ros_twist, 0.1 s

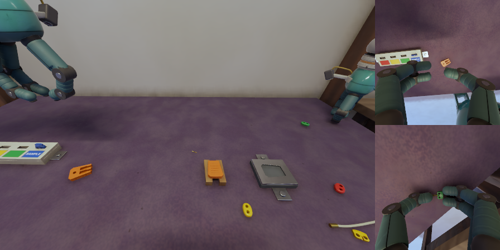R 560 -453 -1, 0 0 -100, 66 -75 0, 17, tips 0 -17 129, 12 17 130, -12 17 130. L 417 235 132, -1 -1 -100, -17 -98 1, 22, tips 0 20 129, 12 -19 130, -12 -19 130. Base. Head 0 36. Camera 195 0 240, 81 0 -59, 0 -100 0

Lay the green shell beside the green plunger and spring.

right_twist: {linear: {x: 0.000, y: 0.000, z: 0.000}, angular: {x: 0.00, y: 0.00, z: 0.00}}
right_gripper: {position: 0.013}
right_thumb: {thumb_x: 0.000, thumb_y: 0.000, thumb_z: 0.000}
right_index: {index_x: 0.000, index_y: 0.000, index_z: 0.000}
right_middle: {middle_x: 0.000, middle_y: 0.000, middle_z: 0.000}
left_twist: {linear: {x: 0.000, y: 0.000, z: 0.000}, angular: {x: 0.00, y: 0.00, z: 0.00}}
left_gripper: {position: 0.022}
left_thumb: {thumb_x: 0.000, thumb_y: 0.000, thumb_z: 0.000}
left_index: {index_x: 0.000, index_y: 0.000, index_z: 0.000}
left_middle: {middle_x: 0.000, middle_y: 0.000, middle_z: 0.000}
cmd_vel: {linear: {x: 0.000, y: 0.000}, angular: {z: 0.00}}
head: {pan: 0.00, tilt: 0.00}
